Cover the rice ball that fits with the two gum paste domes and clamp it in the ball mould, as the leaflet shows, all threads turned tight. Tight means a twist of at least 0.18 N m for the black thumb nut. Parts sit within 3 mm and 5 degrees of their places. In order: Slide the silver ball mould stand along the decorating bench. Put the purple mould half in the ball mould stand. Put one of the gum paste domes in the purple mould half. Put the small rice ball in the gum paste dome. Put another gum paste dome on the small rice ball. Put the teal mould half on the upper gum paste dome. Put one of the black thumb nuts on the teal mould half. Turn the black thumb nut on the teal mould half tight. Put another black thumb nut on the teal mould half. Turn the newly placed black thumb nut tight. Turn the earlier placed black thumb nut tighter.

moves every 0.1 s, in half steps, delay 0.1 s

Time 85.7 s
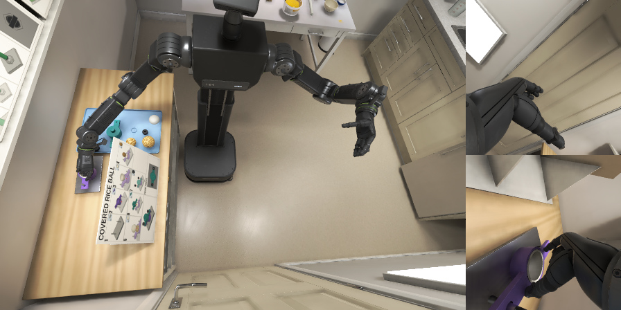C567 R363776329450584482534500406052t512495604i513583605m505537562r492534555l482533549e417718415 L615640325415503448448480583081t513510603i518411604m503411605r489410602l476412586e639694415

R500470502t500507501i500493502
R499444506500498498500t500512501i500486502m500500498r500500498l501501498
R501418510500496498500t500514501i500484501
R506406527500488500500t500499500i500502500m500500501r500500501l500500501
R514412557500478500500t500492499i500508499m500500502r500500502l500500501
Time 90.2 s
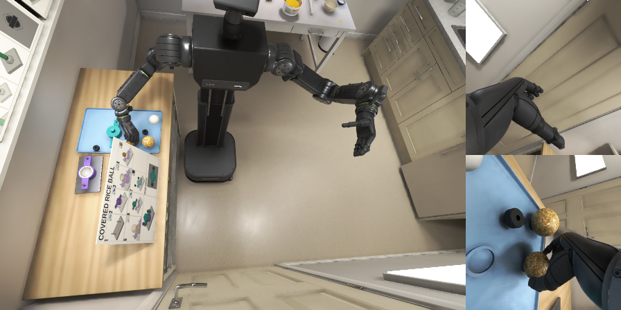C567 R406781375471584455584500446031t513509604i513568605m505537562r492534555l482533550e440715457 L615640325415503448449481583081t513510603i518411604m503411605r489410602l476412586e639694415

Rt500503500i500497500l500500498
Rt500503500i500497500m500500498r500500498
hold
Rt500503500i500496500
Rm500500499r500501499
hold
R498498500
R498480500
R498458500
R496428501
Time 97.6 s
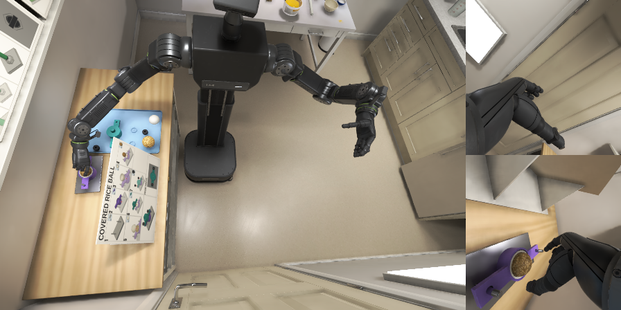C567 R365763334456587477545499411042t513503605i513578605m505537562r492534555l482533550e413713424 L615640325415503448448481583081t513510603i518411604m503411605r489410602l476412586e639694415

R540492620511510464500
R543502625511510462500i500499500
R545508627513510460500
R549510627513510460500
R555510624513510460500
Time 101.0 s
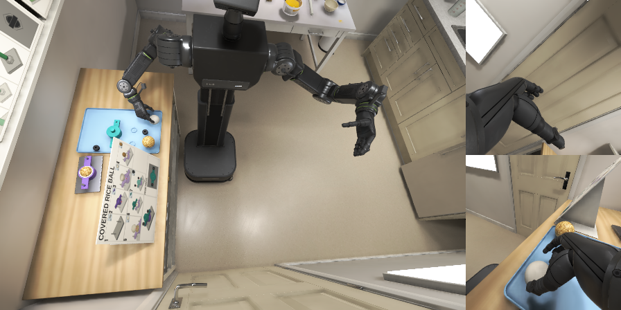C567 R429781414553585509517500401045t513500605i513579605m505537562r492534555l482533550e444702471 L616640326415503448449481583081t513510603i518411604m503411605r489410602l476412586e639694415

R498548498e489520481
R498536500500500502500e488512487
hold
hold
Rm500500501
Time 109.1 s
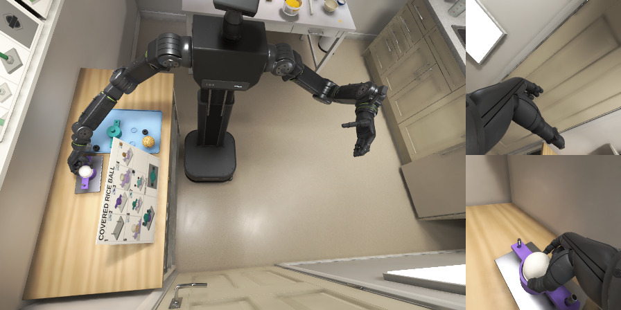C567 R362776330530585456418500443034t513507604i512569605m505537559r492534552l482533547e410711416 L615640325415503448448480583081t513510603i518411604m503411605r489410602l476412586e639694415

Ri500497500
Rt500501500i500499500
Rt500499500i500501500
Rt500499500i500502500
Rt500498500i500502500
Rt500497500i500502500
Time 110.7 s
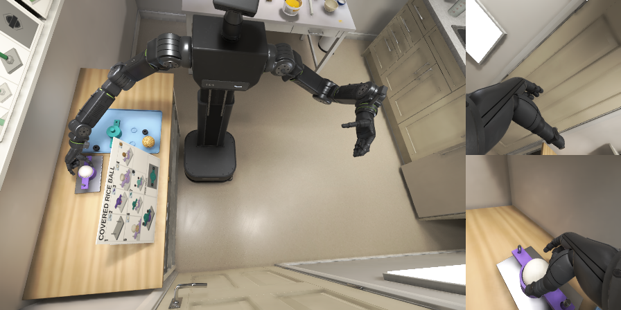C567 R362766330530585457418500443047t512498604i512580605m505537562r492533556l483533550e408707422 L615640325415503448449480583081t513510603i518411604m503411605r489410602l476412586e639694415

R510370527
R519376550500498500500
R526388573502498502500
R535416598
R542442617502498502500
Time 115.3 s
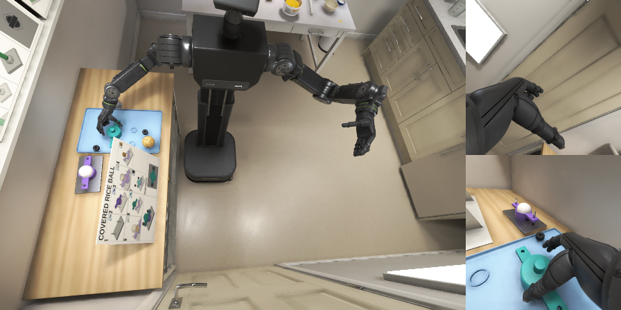C567 R381779388528588462419500442081t512491603i520587605m505587605r491533556l482533550e442713460 L615640325415503448449481583081t513510603i518411604m503411605r489410602l476412586e639694415

R500528500500500502500
hold
hold
hold
hold
Rt500509501i500493500m500494500
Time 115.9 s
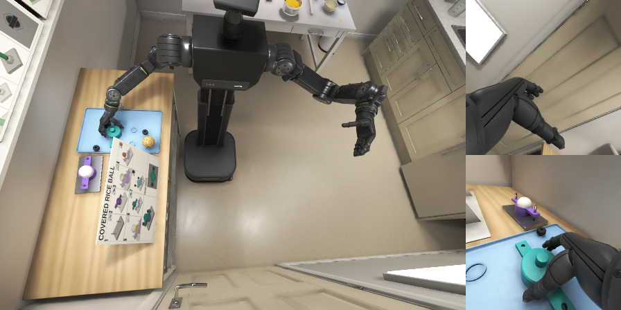C567 R381783388527588462419500442081t512491603i520587605m505587605r491533556l482533550e442714458 L615640325415503448448481583081t513510603i518411604m503411605r489410602l476412586e639694415

hold
Ri500494500m500494500
Rt500505500i500494500m500494500
Rt500505500i500493500m500495500
Rt500506500i500494500m500495500
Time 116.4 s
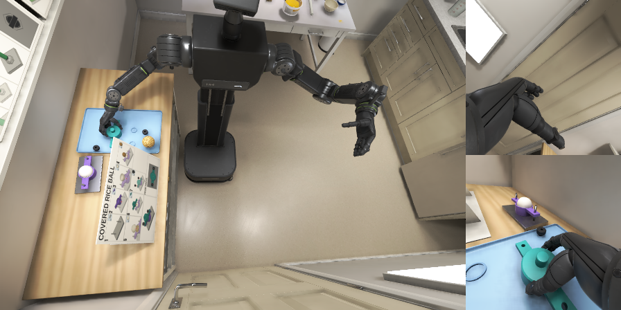C567 R381783388527588462419500442065t512500604i520578605m505579605r491533556l482533550e442714458 L615640325415503448449481583081t513510603i518411604m503411605r489410602l476412586e639694415

Rt501508501i500497501
Rt501522500i499491501m500491500r500500498l500500498
Rt502534496i499484500m500486499
Rt502536494i498482499m500483498r501500497l501500498
R498490500i498481499l501500498
R498470500r500500498
R497440496r500500498l500500498
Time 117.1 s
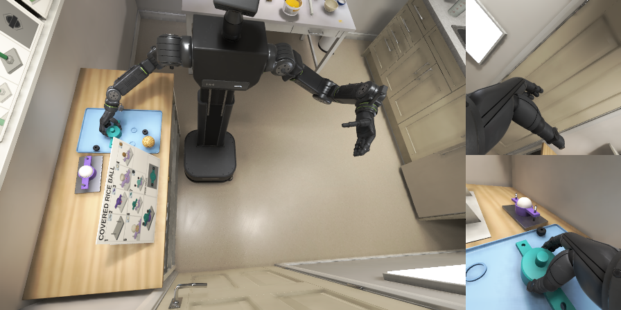C567 R381782388527588462419500442061t512504605i520577605m505577605r492533552l483533547e442714459 L615640325415503448448481583081t513510603i518411604m503411605r489410602l476412586e639694415

R494408487t503534494r500500498l500500498
R487396463500498500500
R477404432500496500500r500500498l500501498
R467428402
R457456379500494500500
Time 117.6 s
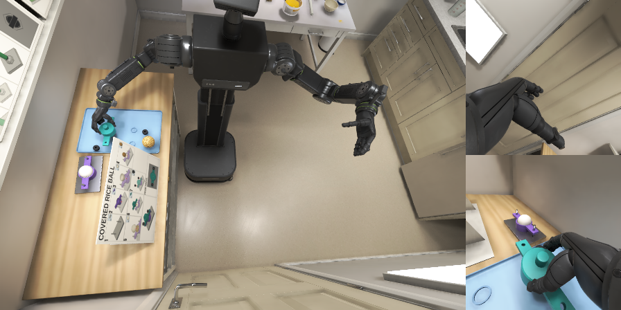C567 R378764379527589462420500441061t512504605i520577605m505577605r492533550l482534544e435709461 L616640326415503448448481583081t513510603i518411604m503411605r489410602l476412586e639694415

R454478367500494500500r500501498l500501499
R452488365500494500500
R454490365500494500500
R454488365
R454490367498496502500r499501499l500501499
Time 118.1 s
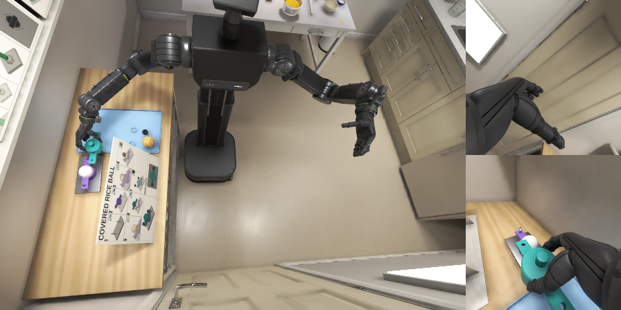C567 R369761352530588464422501437061t512504605i520577605m505577605r492534548l482535543e420712441 L615640325415503448448481583081t513510603i518411604m503411605r489410602l476412586e639694415

R454492371498496502500
R461500390500496502500
R471510417
R481514450500498502500r500502500
R491510477
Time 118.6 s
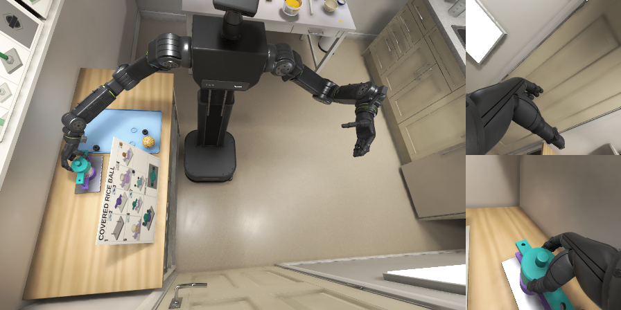C567 R362761330531588465424501435061t512504605i520577605m505577605r491535547l482536543e411712420 L615640325415503448448480583081t513510603i518411604m503411605r489410602l476412586e639694415

hold
hold
hold
hold
hold
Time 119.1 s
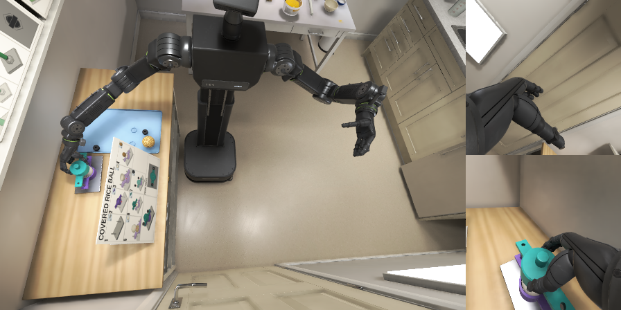C567 R362762329530589465424500435061t512504605i520577605m505577605r491537547l482536542e411712418 L615640325415503448448480583081t513510603i518411604m503411605r489410602l476412586e639694415

hold
hold
R503498504
hold
hold
hold
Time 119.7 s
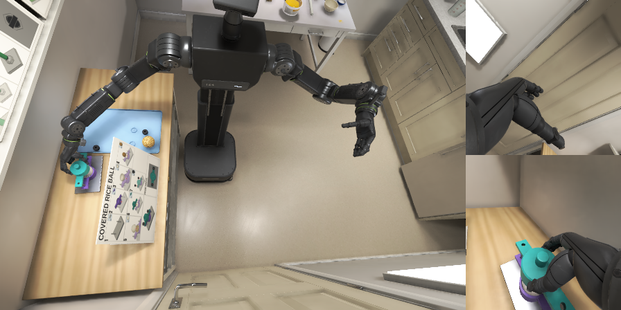C567 R362762329530589465424500435061t512504605i520577605m505577605r491537547l482536542e412712418 L615640325415503448448481583081t513510603i518411604m503411605r489410602l476412586e639694415

R503500506502500502500
R505504507504498503500
R505510507
R503514506
R500518502
R500520502
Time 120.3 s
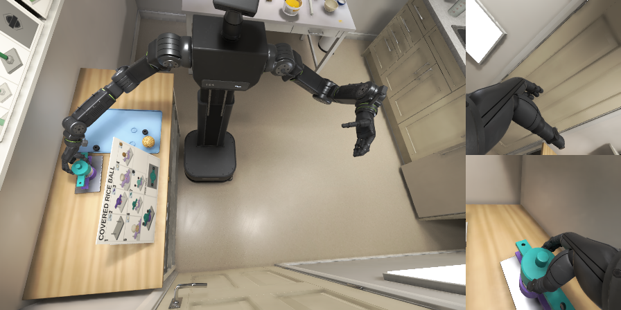C567 R362765330529590467425500434061t512504605i520577605m505577605r491537547l482536542e412712419 L615640325415503448448480583081t513510603i518411604m503411605r489410602l476412586e639694415

R500522502
R501524504
R500524502
R500522502
R500514502
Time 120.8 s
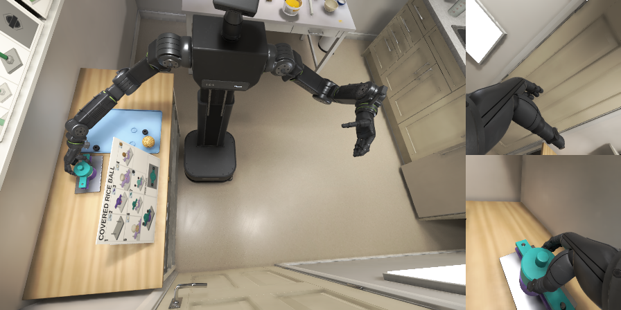C567 R362770330529590467425500434061t512504605i520577605m505577605r491537547l482536542e413714416 L615640325415503448448480583081t513510603i518411604m503411605r489410602l476412586e639694415

hold
hold
hold
R500504502
R500508502
Rt504534494
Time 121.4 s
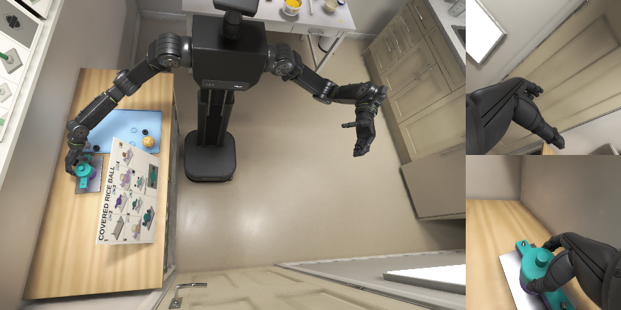C567 R362772330529590467425500434061t512504605i520577605m505577605r491537547l482536542e413714416 L615640325415503448448481583081t513510603i518411604m503411605r489410602l476412586e639694415

hold
hold
Rt503526497i498485500m500487499
Rt501509500i499495500m500495500
Rt500499500i500501500m500501500
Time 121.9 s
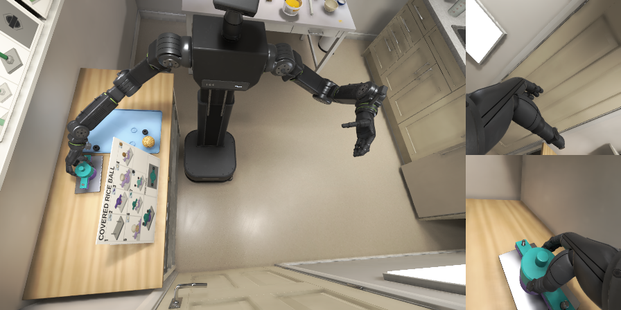C567 R362772330529590467425500434065t513501604i520578605m505579605r491537547l482536542e413714415 L615640325415503448448480583081t513510603i518411604m503411605r489410602l476412586e639694415

Rt500499500i500501500m500501500
Rt500499500i500502500m500502500
R500500502t500499500i500502500m500502500
Rt500494500i500506500m500506500r500499501l500499501
Rt500490499i500509499m500510500r500500503l501497502
Ri500506499m500507500r500499504l501497504
Rt500496499i500502500m500502500r500497504l500499505
Rt500499500r500498504l500500503
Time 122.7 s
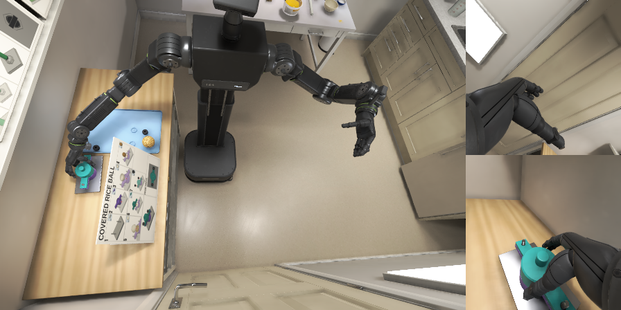C567 R362772330529590467425500434081t513491604i520587605m505588605r492536550l482533545e413714415 L615640325415503448448480583081t513510603i518411604m503411605r489410602l476412586e639694415

Rr500500503
Rr500501503l501500501
Rr500500502
R500496502l500500501
R500478502l500500502
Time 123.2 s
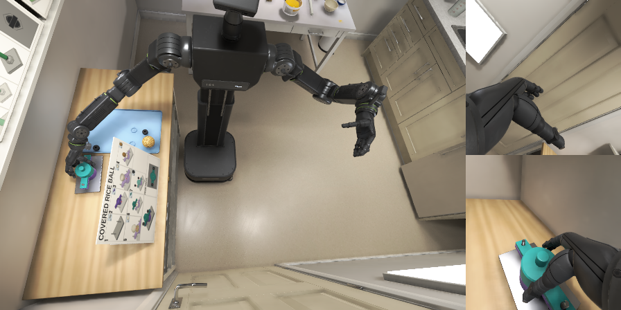C567 R362772330529590467425500434081t513491604i520587605m505587605r492534555l482533549e413714415 L615640325415503448448480583081t513510603i518411604m503411605r489410602l476412586e639694415

R501456506
R502426518503496506500
R503408538509490509500
R506416562517484518500
R507438584521480523500
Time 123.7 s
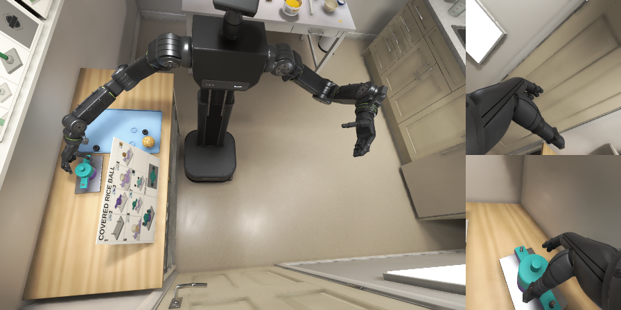C567 R362759335526592471427499431081t513491604i520587605m505587605r492534555l482533550e411710425 L615640325415503448449481583081t513510603i518411604m503411605r489410602l476412586e639694415

R511464597526476529500
R510478604528474530500
R510486606528472530500
R510494604528474529500
R507504586523478523500
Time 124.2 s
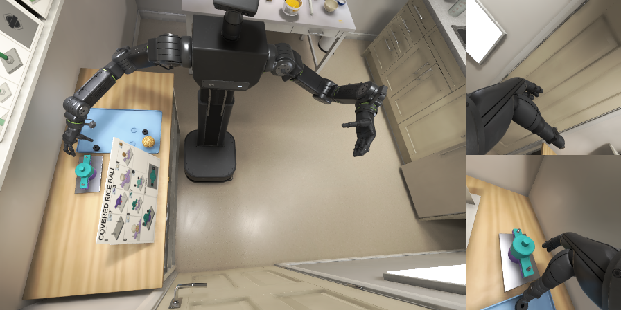C567 R364754356508599492440498420081t513491604i520587605m505587605r492534555l482533550e411703442 L615640325415503448449481583081t513510603i518411604m503411605r489410602l476412586e639694415

R507516564519484518500
R503516538
hold
hold
hold
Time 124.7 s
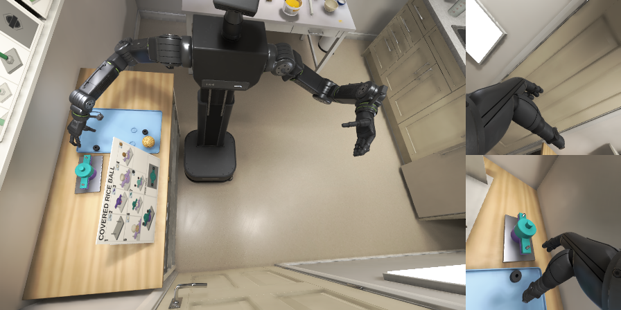C567 R364756364500600500446500416081t513491604i520587605m505587605r492534555l482533550e413701447 L615640325415503448448481583081t513510603i518411604m503411605r489410602l476412586e639694415

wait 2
R500504502 L500504502
R500516502e500514500 L500516502e500516500
R500534500e500532500 L500534502e500534500
R500552500e500550500 L500552502e498552500
R500564500e502558498 L500564500e496562503
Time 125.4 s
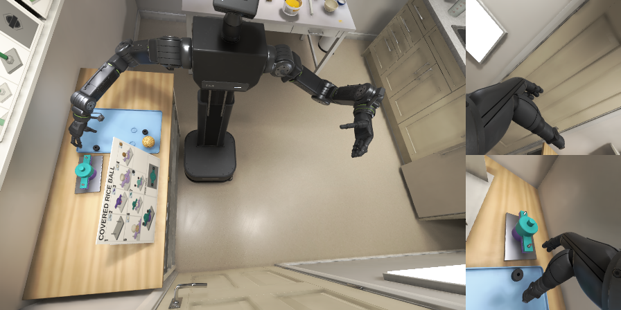C567 R364760364501600500446500416081t513491604i520587605m505587605r492534555l482533550e413703447 L615644325415503448448481583081t513510603i518411604m503411605r489410602l476412586e639697415

R500564500e502558500 L500564500e496562503
R500558502e502556500 L500558500e498558502
R500552502e500554502 L500552502e500554500
R500548502e500552502 L500550502e502552500
R500540502e499550504 L500540502e506544497
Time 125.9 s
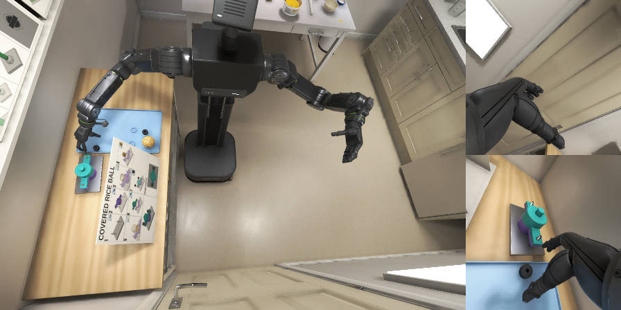C567 R364772364501600500446500416081t513491604i520587605m505587605r492534555l482533550e413714447 L615656325415503448448481583081t513510603i518411604m503411605r489410602l476412586e638709415

R500524500 L500524502
hold
L500502502
hold
R500502502
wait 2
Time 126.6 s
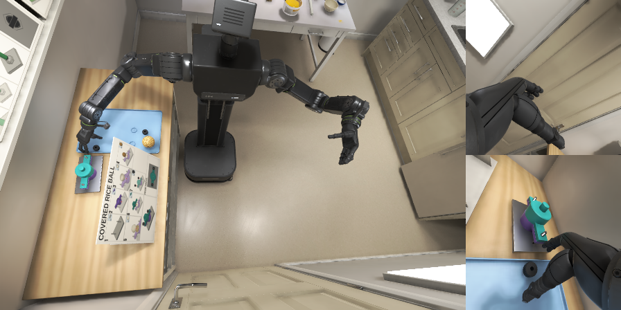C567 R364776364501600500446500416081t513491604i520587605m505587605r492534555l482533550e413721447 L615660325415503448448481583081t513510603i518411604m503411605r489410602l476412586e639714415

R500516500t500504501i500495500m500495500
R500532500500498502500t500510501i500489500m500489500
R500546500t500513501i500489500m500488500
R500546500t500511500i500489500m500488500
R500532500t500509499i500490500m500489500
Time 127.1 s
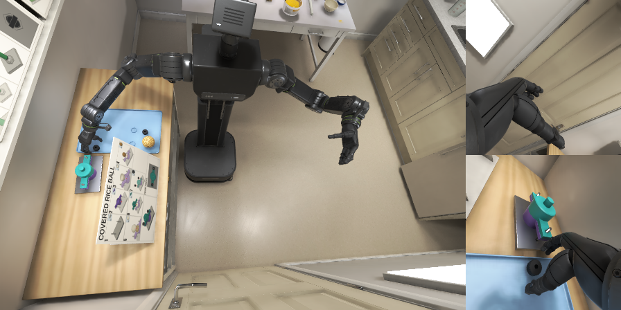C567 R364782364500600500447500415059t513503605i520574605m505575605r492534555l482533550e414723446 L615660325415503448448481583081t513510603i518411604m503411605r489410602l476412586e639714415

R500518502t500509500i500495500m500495500
Rt500504500i500496500m500496500
Ri500499500m500499500
Rt500501500i500498500m500498500r500500499l500500499
Rt500502500i500498500m500498500r500500498l500500498
Rt500501500i500498500m500498500r500500501l501500500
Rt500504500i500495500m500495500r500500501l500500501
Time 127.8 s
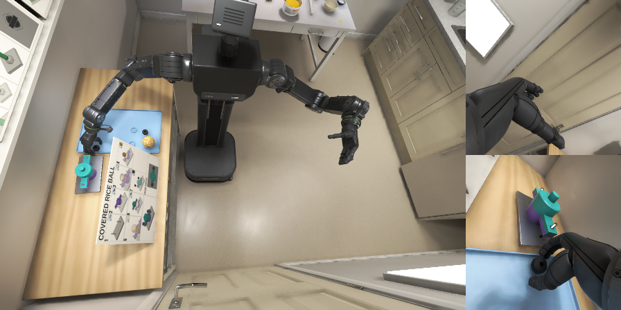C567 R364784364500600500447500415042t513511605i520566606m505566605r492534554l482533549e414723446 L615660325415503448448481583081t513510603i518411604m503411605r489410602l476412586e639714415

Rt500504500i500495500m500495500
Rt500505500i500494500m500495500
Rt500505500i499500500m500495500
Rt500505500m500495500
Rt499505500m500495500
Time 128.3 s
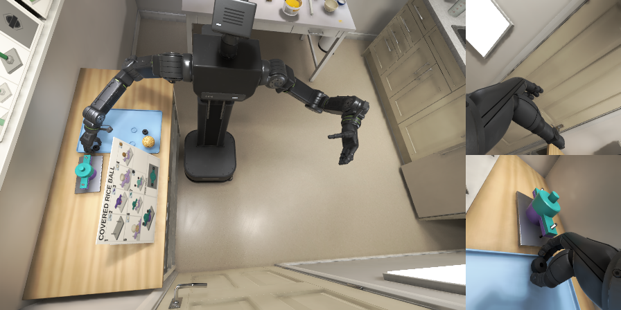C567 R364784364500600500447500415031t513518605i520563606m505559605r492534555l482533550e414723445 L615660325415503448448481583081t513510603i518411604m503411605r489410602l476412586e639714415

Rt499505500m500495500
Rt500505500m500495500
Rt500505499i500496500m500497499
Rt501513496i500492499m500494497r500500498l501500498
Rt502520493i499489497m500490495
